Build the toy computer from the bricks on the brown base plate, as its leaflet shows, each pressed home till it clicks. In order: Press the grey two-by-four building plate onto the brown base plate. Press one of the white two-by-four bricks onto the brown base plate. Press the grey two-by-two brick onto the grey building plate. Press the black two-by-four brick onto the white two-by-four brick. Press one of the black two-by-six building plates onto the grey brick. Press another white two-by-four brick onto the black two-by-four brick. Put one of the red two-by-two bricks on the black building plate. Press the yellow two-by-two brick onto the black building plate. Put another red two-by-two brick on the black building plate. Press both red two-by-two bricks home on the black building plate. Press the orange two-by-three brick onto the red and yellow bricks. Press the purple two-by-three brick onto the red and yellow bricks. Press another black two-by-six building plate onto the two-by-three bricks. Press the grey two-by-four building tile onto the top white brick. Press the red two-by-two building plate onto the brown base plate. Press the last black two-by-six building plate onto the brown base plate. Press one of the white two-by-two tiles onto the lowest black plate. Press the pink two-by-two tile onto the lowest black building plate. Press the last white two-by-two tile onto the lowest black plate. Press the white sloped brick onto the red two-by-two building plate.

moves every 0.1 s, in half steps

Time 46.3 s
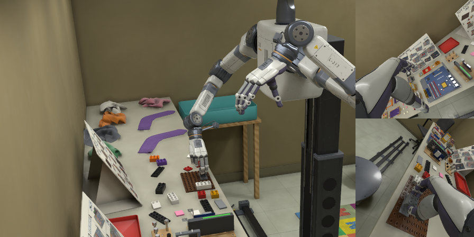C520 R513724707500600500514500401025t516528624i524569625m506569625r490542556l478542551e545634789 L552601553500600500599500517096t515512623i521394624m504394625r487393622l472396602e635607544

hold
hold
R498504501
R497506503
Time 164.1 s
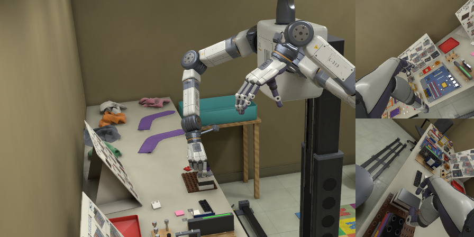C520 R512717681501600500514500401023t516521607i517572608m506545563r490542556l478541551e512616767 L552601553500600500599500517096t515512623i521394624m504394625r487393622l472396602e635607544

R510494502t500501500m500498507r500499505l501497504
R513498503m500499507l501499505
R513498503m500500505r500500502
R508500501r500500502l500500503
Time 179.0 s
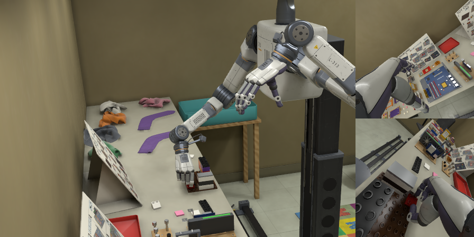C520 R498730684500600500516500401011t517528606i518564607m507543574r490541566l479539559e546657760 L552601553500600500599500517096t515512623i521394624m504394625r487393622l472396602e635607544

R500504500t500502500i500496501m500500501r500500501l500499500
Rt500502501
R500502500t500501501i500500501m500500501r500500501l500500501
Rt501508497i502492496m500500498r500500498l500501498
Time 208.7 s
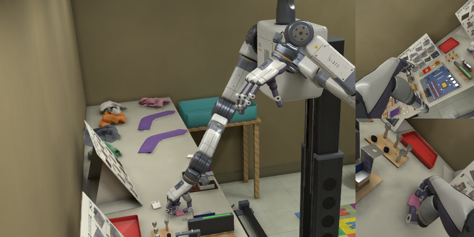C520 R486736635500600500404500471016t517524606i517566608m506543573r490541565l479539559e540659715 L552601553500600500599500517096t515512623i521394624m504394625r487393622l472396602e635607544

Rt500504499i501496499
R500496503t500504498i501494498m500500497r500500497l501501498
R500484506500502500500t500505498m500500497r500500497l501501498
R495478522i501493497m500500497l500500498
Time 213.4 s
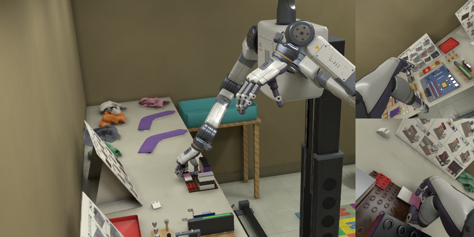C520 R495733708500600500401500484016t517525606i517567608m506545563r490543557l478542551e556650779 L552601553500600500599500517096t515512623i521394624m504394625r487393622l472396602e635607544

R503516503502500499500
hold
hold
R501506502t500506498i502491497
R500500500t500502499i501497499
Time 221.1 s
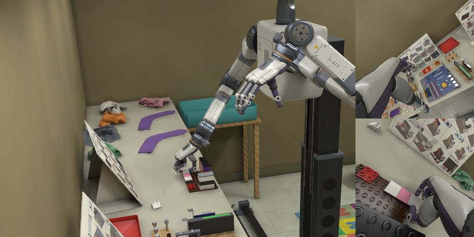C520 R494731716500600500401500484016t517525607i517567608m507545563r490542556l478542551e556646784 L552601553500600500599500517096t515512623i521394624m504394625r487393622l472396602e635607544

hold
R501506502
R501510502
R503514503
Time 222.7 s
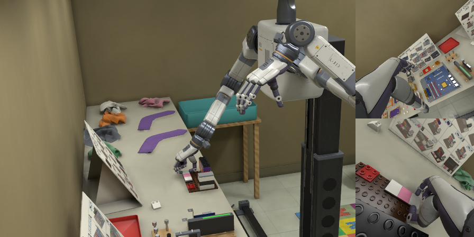C520 R494733716499600500401499484016t517525606i517567607m507545563r490542556l478542551e557647784 L552601553500600500599500517096t515512623i521394624m504394625r487393622l472396602e635607544

R500500500t500500501i500499500
Rt500498500i500502500
R500498500t499495500i499504500
R497488500i499505500
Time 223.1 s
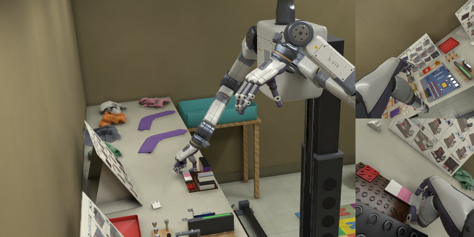C520 R494732716500600500401500484019t517523607i517569608m507545563r490542556l478542551e557647784 L551601553500600500599500517096t515512623i521394624m504394625r487393622l472396602e635607544

R495478497500498500500t500498500m500499503r500499502l500499501
R486472480500494500500i500502500m500499505r500499504l501497503
R479474463500492500500m500500506l501498505
R475476448500490500500m500500506r500499506
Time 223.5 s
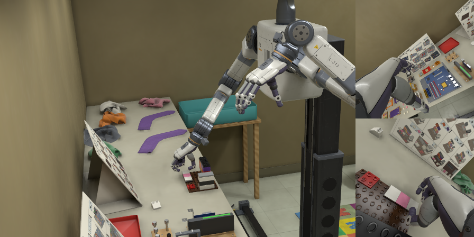C520 R492728712500600500402500481023t516521607i517573608m507544568r490541560l478539554e554646783 L552601553500600500599500517096t515512623i521394624m504394625r487393622l472396602e635607544

R475480445500492500500m500499505r500499505
R476480444500492500500m500499504r500499505l500500502
R479482447r500500502
R487488466r500500501l500500502
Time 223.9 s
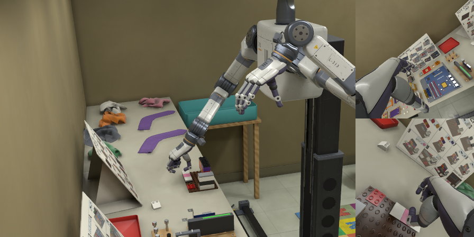C520 R487724702500600500403500476022t517521607i517573608m507544573r490540565l478539557e549649777 L552601553500600500599500517096t515512623i521394624m504394625r487393622l472396602e635607544

R493496485m500500501
Rl501500502
hold
hold
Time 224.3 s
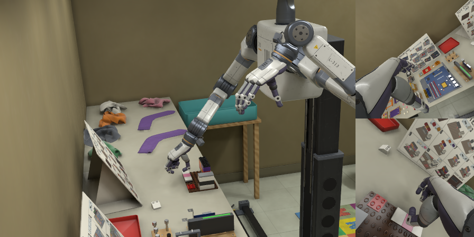C520 R486723700500600500403500476022t517521607i517573608m507544574r490540566l479539559e548649775 L552601553500600500599500517096t515512623i521394624m504394625r487393622l472396602e635607544

Rt500500501i500501502m500500501
Rt501495508i500508510m499501511
Rt502484516i501520517m498510532
Rt500474515i503528513m499539546
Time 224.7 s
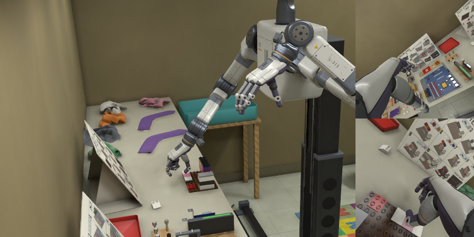C520 R486723700500600500403500476043t518510619i517589623m505547598r490540566l479539559e548649776 L552601553500600500599500517096t515512623i521394624m504394625r487393622l472396602e635607544

Rt498475508i506522505m501559537
Rt498484501i506511500m502544517
Rt498493499m501525501
Rt499496499i502501500m500511499
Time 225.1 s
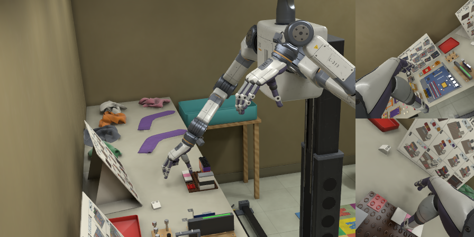C520 R486723700500600500403500476096t515489623i523606624m506601625r490540566l479539559e548649776 L552601553500600500599500517096t515512623i521394624m504394625r487393622l472396602e635607544

Rm500507500
R500500497500498500500t500510501i500495501m500491500
R494500484503498500500t500517501i500488501m500487500e485502489
R484500466507496502500t500515501i500487501m500488500
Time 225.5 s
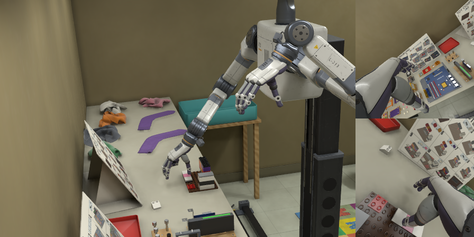C520 R486723698500600502403500475079t515501624i523596626m506594625r490540566l479539559e547649775 L552601553500600500599500517096t515512623i521394624m504394625r487393622l472396602e635607544

R472498442509496505500t500512500i500489500m500487500
R464498423512494505500t500514500i500489500m500488500
R459498411515494506500t500514500i500489500m500488500
R457498405515492506500t500510500i500489500m500489500
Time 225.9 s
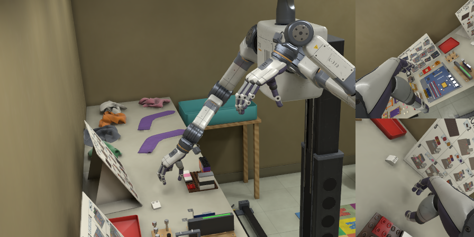C520 R478723684496599510404499471050t515516624i524582626m506580625r490540566l479539559e541654761 L552601553500600500599500517096t515512623i521394624m504394625r487393622l472396602e635607543

R457498403515494506500t500502500i500490500m500495500e454508392
R456498404515494506500t500502500i500495500m500496500
R455498402515494506500t500500499i500499500m500499500
R457500405514494504500t500507499i500498499m500496499r500500499l500500499
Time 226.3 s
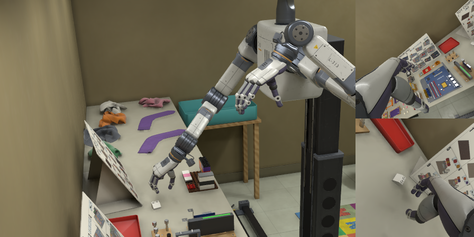C520 R470723665492598520406499467041t515519624i524576626m506575625r490540566l479539559e532654740 L552601553500600500599500517096t515512623i521394624m504394625r487393622l472396602e635607544

R461500413514494504500t500502500i500497500m500499500r500500501l500500501
R466502422514494504500t500507499i500494499m500497499r500500499l500500499
R475506442511494504500t500498501i501500500m500501501r500500501l500500501
R483508462508496504500i500501500
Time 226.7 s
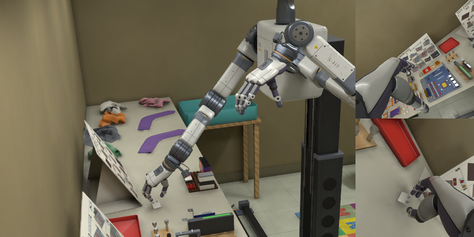C520 R463724652490595528407501464035t515523624i524572625m506573625r490540566l479539559e529651719 L552601553500600500599500517096t515512623i521394624m504394625r487393622l472396602e635607544

R491506484
R498502494i500501500
hold
hold
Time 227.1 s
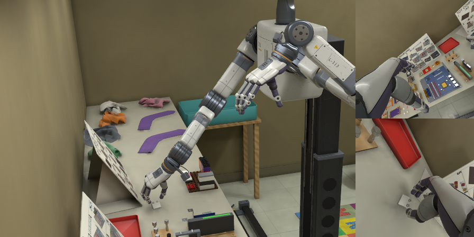C520 R463724650489595529407500463038t515520625i524574625m506574625r490540566l479539560e528650715 L552601553500600500599500517096t515512623i521394624m504394625r487393622l472396602e635607544

R500500500
R500506500
R500514500
R500522500e498496491
R500526500e497494490
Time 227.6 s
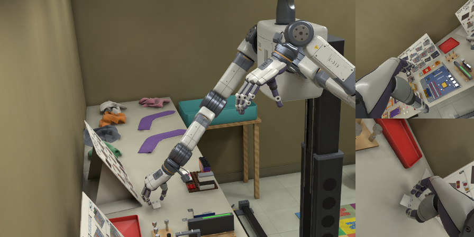C520 R463726650489595529407500463038t515520625i524574625m506574625r490540566l479539560e529650714 L552601553500600500599500517096t515512623i521394624m504394625r487393622l472396602e635607544

R498524501e494492490
R500520500e497494490
R500512500e496494493
hold
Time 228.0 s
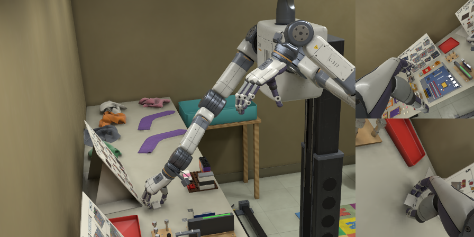C520 R463731650489595529407500463038t515520625i524574625m506574625r490540566l479539560e528649712 L552601553500600500599500517096t515512623i521394624m504394625r487393622l472396602e635607544

hold
hold
Rt500506500i500490500m500495500
hold
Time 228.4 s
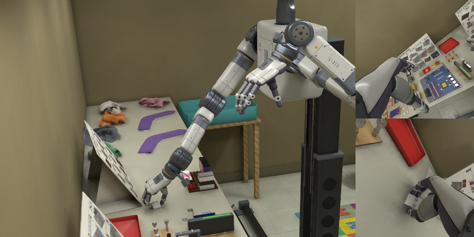C520 R463731650489595529407500463032t515523625i524569625m506571626r490540566l479539560e528649712 L552601553500600500599500517096t515512623i521394624m504394625r487393622l472396602e635607544

Rt500506500i500495500m500495500
Rt500501500i499500500m500495500
Rt500503499i499498499m500499499
Rt501515496i499491498m500495498r500500498l500500499
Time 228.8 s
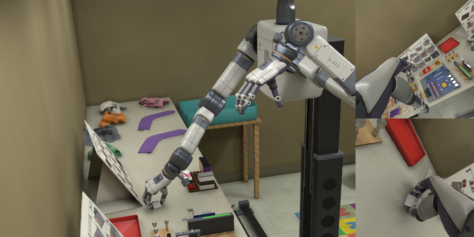C520 R463731650489595529407500463029t515524625i524567625m506568625r490540566l479539560e528649712 L552601553500600500599500517096t515512623i521394624m504394625r487393622l472396602e635607544

Rt502526492i499486497m500490496r500500497l501500497
Rt503532488i498483495m500486494
R501494502500502500500r500500497l501501497
R504484505500508500500t504530490m499486495r500500497l501500497
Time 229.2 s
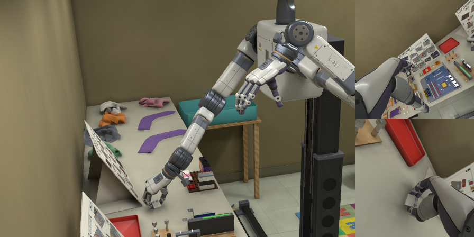C520 R463730651489595529407500464026t514526624i524566626m507568625r490540563l479540556e528649712 L552601553500600500599500517096t515512623i521394624m504394625r487393622l472396602e635607544

R512478511500518500500t504528490m499487495r500500497l500500498
R521482519500532500500t504527491i498485495r500500497l500500498
R526490525500540500500t503524492i498486496m499489496r500500497l500500498
R528494527500542500500t503522493i498487496m499490496l500501498
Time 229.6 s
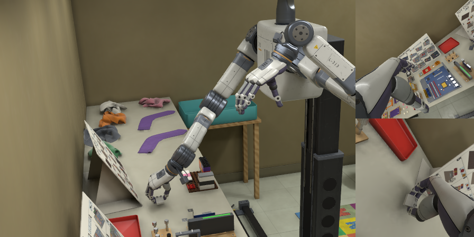C520 R467727654495595530401500485026t515526624i524566626m506567625r491540559l479540553e529651714 L552601553500600500599500517096t515512623i521394624m504394625r487393622l472396602e635607544

R528494527500542500500t503521494i498488497m500491497r500501498l500501498e505504496
R530496527502542499500t503520494e497498497
R529494528502544499500m500492497r499501498l500501499e492492496
R529494528502544499500t502519495i498488497r499501499l500501499e493492495
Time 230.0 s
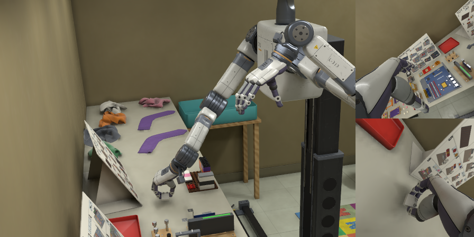C520 R473726660504595530401500513026t515526624i524566626m507568625r490541557l478541552e529651713 L552601553500600500599500517096t515512623i521394624m504394625r487393622l472396602e635607544

R528494527500542500500i498488496e492492496
R529496528500542500500t502520494m499491497r500502499e493492498
R527496529502542499500t503521494e497498497
R527494529502544499500t503522493e503502497
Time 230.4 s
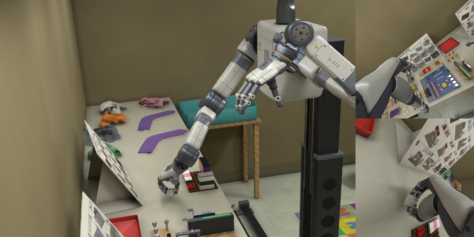C520 R479725665513595528409500541026t515525624i524566625m506567625r490543556l478541551e528650713 L552601553500600500599500517096t515512623i521394624m504394625r487393622l472396602e635607544

R529496528502542499500t503524493i498487496m500490497
R532496528500542500500i498486496
R530496530500542500500t503525492
R530494530500544500500
